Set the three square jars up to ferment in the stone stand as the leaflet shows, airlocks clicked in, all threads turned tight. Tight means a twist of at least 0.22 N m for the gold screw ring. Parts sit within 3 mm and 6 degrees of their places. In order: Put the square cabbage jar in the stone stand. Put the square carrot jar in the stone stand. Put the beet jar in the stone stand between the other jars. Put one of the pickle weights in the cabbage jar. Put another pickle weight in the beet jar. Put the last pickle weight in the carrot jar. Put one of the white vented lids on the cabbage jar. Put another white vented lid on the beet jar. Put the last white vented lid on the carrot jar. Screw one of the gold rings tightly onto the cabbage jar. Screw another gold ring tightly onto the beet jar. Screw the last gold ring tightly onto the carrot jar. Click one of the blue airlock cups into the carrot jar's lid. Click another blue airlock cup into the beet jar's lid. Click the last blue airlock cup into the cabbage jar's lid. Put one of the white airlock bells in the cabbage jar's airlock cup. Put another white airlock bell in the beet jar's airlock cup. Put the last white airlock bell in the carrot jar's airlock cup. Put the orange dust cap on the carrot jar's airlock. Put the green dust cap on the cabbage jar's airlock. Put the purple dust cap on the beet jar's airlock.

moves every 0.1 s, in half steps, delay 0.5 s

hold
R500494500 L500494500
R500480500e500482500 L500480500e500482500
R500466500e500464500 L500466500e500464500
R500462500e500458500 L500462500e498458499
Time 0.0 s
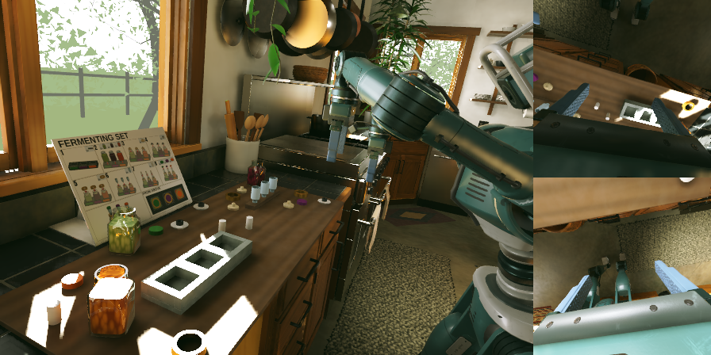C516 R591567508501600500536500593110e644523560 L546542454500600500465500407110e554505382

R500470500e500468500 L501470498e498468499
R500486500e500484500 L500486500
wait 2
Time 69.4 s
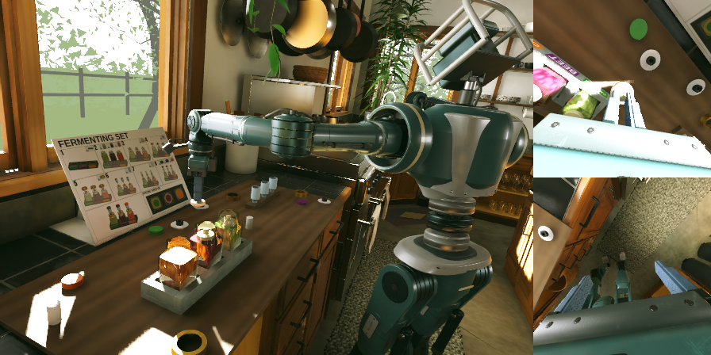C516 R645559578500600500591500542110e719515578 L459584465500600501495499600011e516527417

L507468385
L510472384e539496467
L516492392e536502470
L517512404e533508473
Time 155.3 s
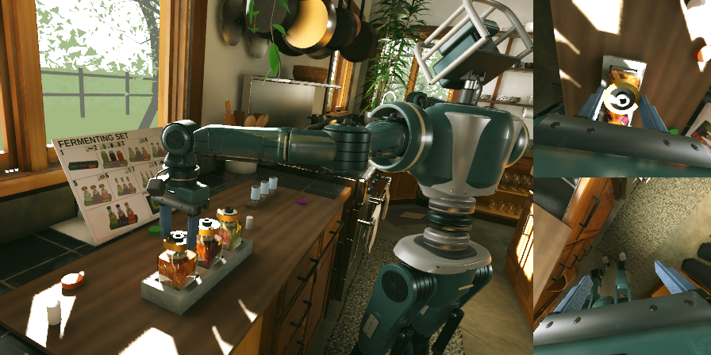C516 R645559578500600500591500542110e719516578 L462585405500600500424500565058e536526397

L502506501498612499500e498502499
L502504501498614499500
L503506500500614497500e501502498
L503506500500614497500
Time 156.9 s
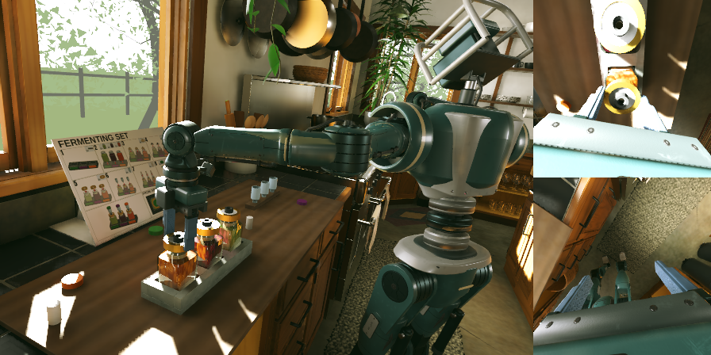C516 R645559578500600500591500543110e719516578 L463586406500600500561500421058e537527397

hold
L500500500500500500500
hold
hold
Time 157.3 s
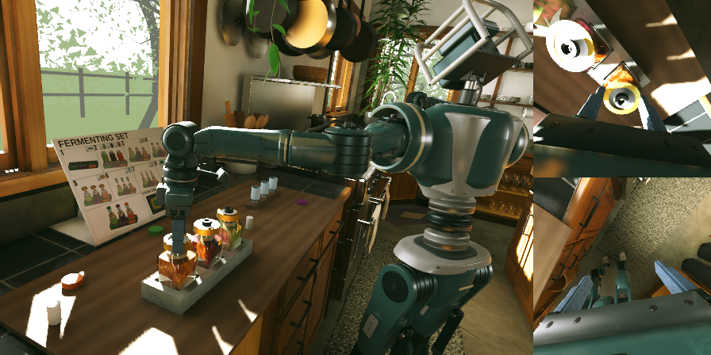C516 R645559578500600500591500542110e719516578 L463586405500600500515500401058e537527397

hold
L500500500500500500513
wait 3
L500500500500498500500
L500502500498464499500
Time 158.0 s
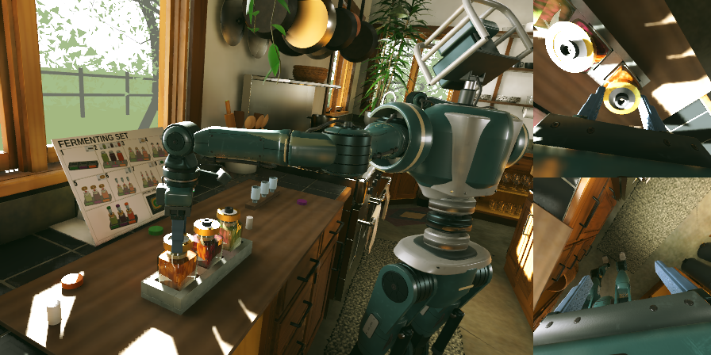C516 R645559578500600500591500542110e719516578 L463586405500600500515500401060e537527397

L500504500498420499500
L500504500500396500500e498504499
L500502500499388502500
L500500500499388502500
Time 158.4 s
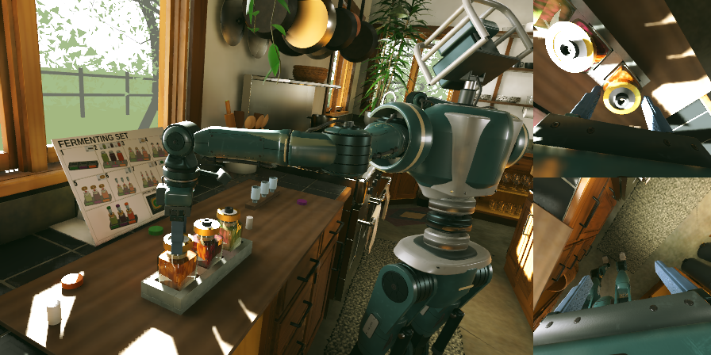C516 R645559578500600500591500542110e719516578 L463586405500600500515500401071e537527397

L502500501500388500500e501502498
L502500501502388501500
L500500500500388500500
L500500500500388500500e500498500
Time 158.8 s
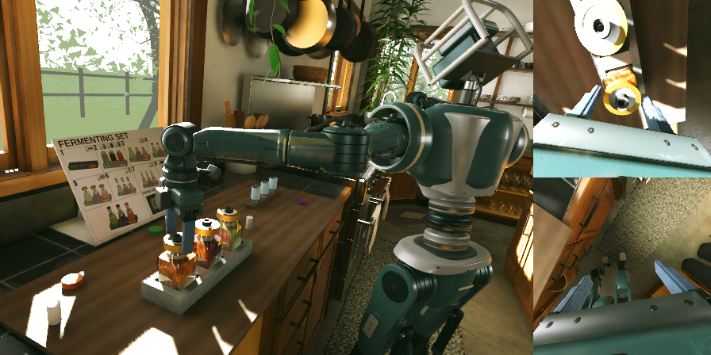C516 R645559578500600500591500542110e719516578 L463587405500600500576499434071e536527397

L499500502499388502500
L500500500499390502500e501502498
L500500500499388502500
L500500500500388500500
